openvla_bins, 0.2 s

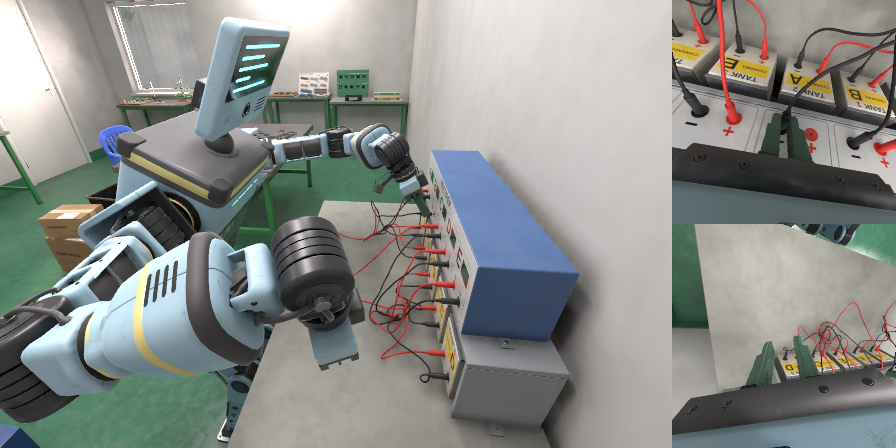R -2 173 453, 11 64 76, -26 -72 65, 28. L 259 -38 899, 53 77 35, 15 -49 86, 11. Base. Camera 1444, -3 -86 -51

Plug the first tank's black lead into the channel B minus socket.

128 128 128 128 128 128 64 136 128 127 128 128 128 0 128 128 128
